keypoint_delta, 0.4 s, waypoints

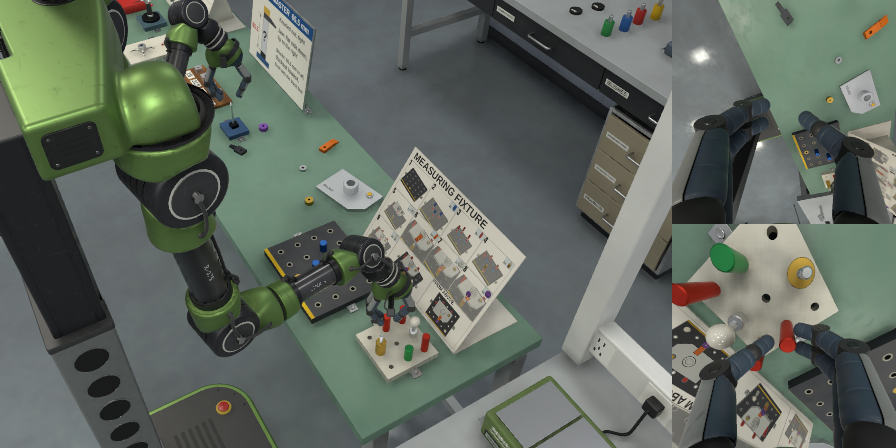R 125 1299 944, 0 100 0, -100 0 0, 21, tips 0 -19 145, 12 19 146, -12 19 146. L -275 1037 1462, 0 100 0, 100 0 8, 32, tips 0 25 146, 12 -24 147, -12 -24 146. Base. Camera 1367, 0 72 69, 100 0 0

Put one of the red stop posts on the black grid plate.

R499506500497501500506501500t500500500i500499500m500499500 L500500500504500500495500499t500500500i500500500m500500500 B500500500
